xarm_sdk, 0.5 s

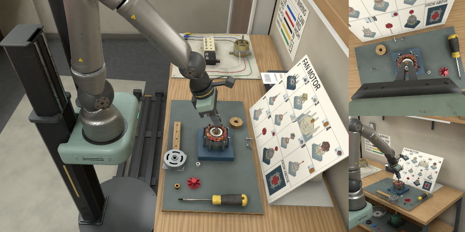R 438 -50 140, 39 -4 -92, -12 -99 0, 7. Base. Camera 342 -717 802, -5 72 -69, 100 5 -2
arm.set_servo_cartesian([437.7, -50.1, 139.8, -179.7, -23.0, -7.2])
arm.set_gripper_position(58)
base.move(0.0, 0.0, 0.0)

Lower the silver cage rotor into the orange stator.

arm.set_servo_cartesian([437.5, -50.2, 135.6, -179.7, -23.0, -7.1])
arm.set_gripper_position(143)
base.move(0.0, 0.1, 0.0)
